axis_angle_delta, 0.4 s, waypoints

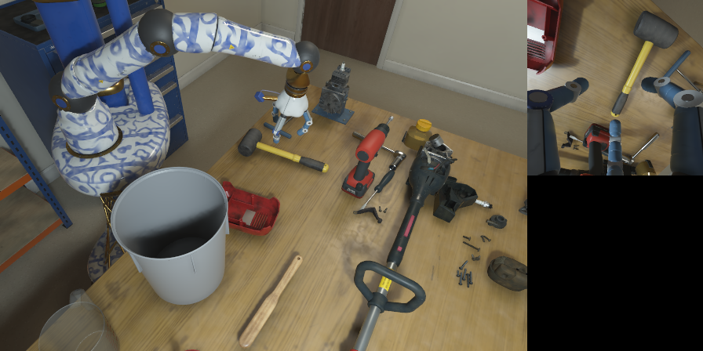R 178 554 195, -14 -8 -99, -71 70 5, 78, tips 0 -47 146, 41 23 147, -40 24 147. Camera 924 291 850, -65 18 -74, 24 97 3

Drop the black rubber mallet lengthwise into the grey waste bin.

position: -4.6 7.1 -10.4; rotation: -0.02 0.15 0.99 8.8; gripper: 7.8; thumb: 0.0 0.0 0.0; index: 0.0 0.1 -0.1; middle: -0.1 0.0 -0.1
